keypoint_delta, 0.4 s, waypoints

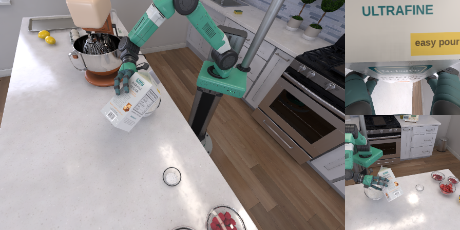R -132 449 451, 13 32 -94, -34 -88 -34, 91, tips 18 -55 147, 18 51 147, -18 51 147, -18 -55 146. Camera 652, 7 77 63, 100 -9 0

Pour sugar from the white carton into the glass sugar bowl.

R453532542469452465520457514t500518500i500475498m500474499r500528499
